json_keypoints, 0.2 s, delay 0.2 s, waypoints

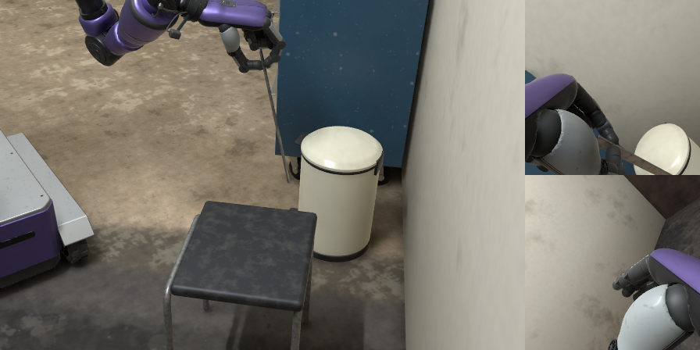R 799 -155 651, 44 89 -10, 89 -45 -7, 168, tips 26 -19 216, 37 182 218, 7 183 219, -22 184 213, -49 181 180. L 568 756 644, 9 40 -91, -51 -77 -39, 0, tips 28 -67 195, 32 -92 197, 11 -79 109, -18 -75 98, -39 -73 89. Camera 1880 -203 1369, -67 49 -55, 58 81 2
{"right": {"points": [745.8, -262.2, 663.4, 714.8, -113.1, 657.4, 882.3, -197.3, 644.3], "thumb": [26.2, -18.5, 216.2], "index": [36.9, 182.4, 218.3], "middle": [7.0, 183.2, 219.3], "ring": [-21.9, 183.9, 212.8], "little": [-49.1, 180.8, 180.0]}, "left": {"points": [557.2, 707.3, 753.3, 562.7, 747.9, 640.1, 572.8, 763.3, 647.9], "thumb": [27.7, -67.3, 194.8], "index": [32.0, -92.4, 197.1], "middle": [11.5, -79.0, 109.3], "ring": [-18.0, -75.4, 97.9], "little": [-39.1, -73.4, 88.7]}}

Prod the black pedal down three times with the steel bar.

{"right": {"points": [747.4, -263.4, 662.9, 714.9, -114.5, 657.1, 883.3, -197.0, 644.1], "thumb": [26.1, -18.5, 216.2], "index": [36.9, 182.3, 218.3], "middle": [6.9, 183.1, 219.3], "ring": [-21.9, 183.8, 212.8], "little": [-49.1, 180.7, 180.0]}, "left": {"points": [624.2, 663.2, 824.4, 627.9, 701.2, 710.2, 637.9, 717.4, 717.8], "thumb": [31.3, -81.3, 188.8], "index": [34.9, -80.7, 190.5], "middle": [11.4, -79.0, 109.4], "ring": [-17.6, -75.3, 98.2], "little": [-38.4, -73.3, 88.8]}}
